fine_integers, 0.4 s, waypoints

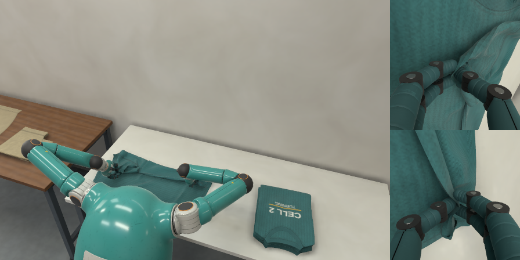R 518 -128 44, 57 -6 -82, 81 -11 57, 0, tips 0 -8 146, 12 6 148, -12 5 148. L 426 325 39, 57 -7 -82, 82 4 57, 0, tips 0 7 146, 12 -5 147, -12 -5 147. Base. Camera -663 -497 1319, 76 24 -60, 32 -95 2
51833,-12827,4371,19790,17396,5641,0,0,-770,14578,1152,555,14773,-1151,539,14753,42555,32490,3937,18235,18673,5079,0,0,676,14646,1151,-496,14651,-1151,-540,14699,0,0,0

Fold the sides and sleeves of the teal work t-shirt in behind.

51855,-12789,4273,19797,17401,5635,0,0,330,13978,1151,-445,14273,-1152,-361,14253,42620,32494,3951,18229,18657,5072,0,0,-624,13946,1151,204,14251,-1152,261,14199,0,14,2
